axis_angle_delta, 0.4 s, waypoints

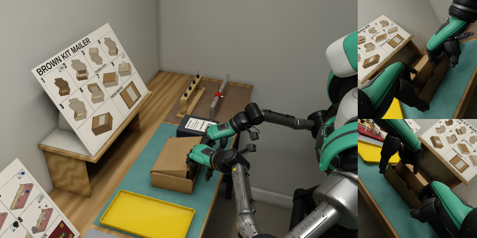R 460 -62 63, 24 12 -96, 86 44 27, 19, tips 15 24 125, 15 73 126, 6 43 75, -10 41 66, -21 39 60. L 466 47 92, 33 -18 -93, -82 43 -37, 62, tips 15 6 124, 17 -97 126, 6 -43 75, -10 -41 66, -21 -39 59. Base. Camera 205 873 871, 31 -77 -56, -93 -38 1

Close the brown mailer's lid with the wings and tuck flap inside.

right position: 0.0 0.1 0.2; rotation: 0.99 0.09 0.08 0.1; gripper: 1.7; thumb: 0.0 0.0 0.0; index: 0.0 -0.3 0.0; middle: -0.1 0.0 0.0; ring: 0.0 0.0 0.0; little: 0.0 0.0 0.0
left position: 0.0 0.1 -0.2; rotation: 0.59 0.78 0.23 0.5; gripper: 6.5; thumb: 0.0 0.0 0.0; index: -0.3 -0.7 -0.4; middle: 0.0 0.0 0.0; ring: 0.0 0.0 0.0; little: 0.0 0.0 0.0
base: 0.0 0.0 0.0
